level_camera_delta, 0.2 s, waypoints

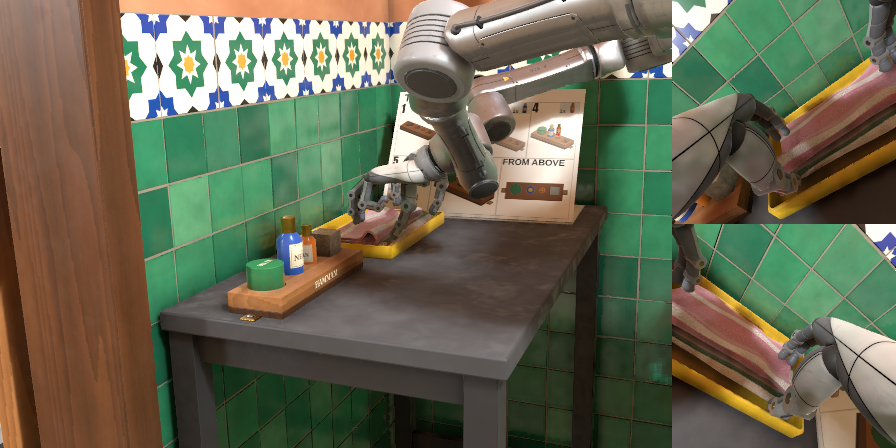R 151 312 1553, -22 97 11, -87 -24 42, 59, tips 12 13 134, 26 88 136, 7 88 135, -11 43 71. L 64 313 1385, -30 94 14, 85 33 -41, 58, tips 13 -14 134, 25 -88 135, 7 -88 135, -11 -44 71. Base. Camera 1186, -1 22 98, 100 4 0

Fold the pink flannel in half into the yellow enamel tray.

R523496491496500493499t500500500i500500500m500500500r500500500 L511496493495500488499t500500500i500499500m500500500r500500500 B500500500
